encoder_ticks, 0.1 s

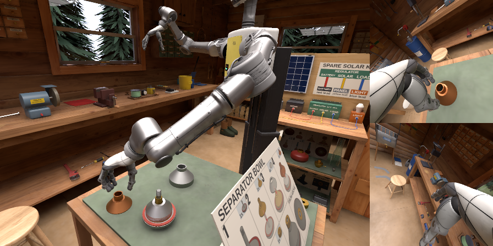R joints 62 74 -20 109 -105 99 -139, 564 -300 569, 1 0 -100, 100 0 1, 104, tips 9 -10 133, 25 112 135, 7 113 135, -11 113 131. L joints 43 69 -79 59 -43 21 128, 661 520 108, 0 0 -100, -96 27 0, 44, tips 14 -21 134, 25 -80 136, 6 -81 135, -11 -81 132. Torso joints 883. Base. Camera 521 1078 525, -12 -94 -33, -99 12 2
2759,2885,1820,3286,849,3178,467,104,9,-10,133,25,112,135,7,113,135,-11,113,131,2538,2831,1150,2718,1554,2285,3507,44,14,-21,134,25,-80,136,6,-81,135,-11,-81,132,883,0,0,2048

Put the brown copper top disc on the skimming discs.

2759,2886,1820,3286,849,3178,467,104,9,-10,133,25,112,135,7,113,135,-11,113,131,2568,2806,1101,2699,1539,2250,3582,41,14,-22,134,25,-80,135,6,-82,135,-11,-81,132,883,0,0,2048
